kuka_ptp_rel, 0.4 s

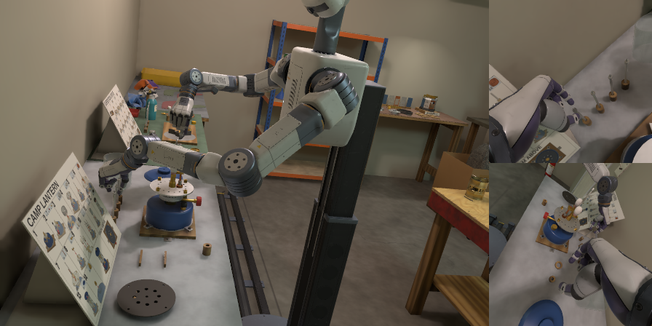R joints 27 66 -32 111 95 -69 -47, 444 -274 1062, -1 0 -100, 26 97 0, 28, tips 15 17 125, 15 76 125, 6 44 74, -10 40 66, -21 39 59. L joints 49 22 -62 74 42 -47 33, 655 45 950, -1 -21 -98, -95 31 -5, 9, tips 15 -30 124, 15 -64 126, 7 -43 75, -10 -40 66, -22 -39 60. Torso joints 861. Base. Camera 513 1325 1538, -19 -92 -33, -98 14 15

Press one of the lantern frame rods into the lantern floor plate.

R: PTP_REL {A1 -0.01, A2 0.04, A3 0.00, A4 0.10, A5 -0.03, A6 0.03, A7 0.08}
R: GRIP(28.0)
L: PTP_REL {A1 -1.63, A2 -1.24, A3 -0.35, A4 -3.66, A5 -0.49, A6 3.47, A7 -1.45}
L: GRIP(9.2)
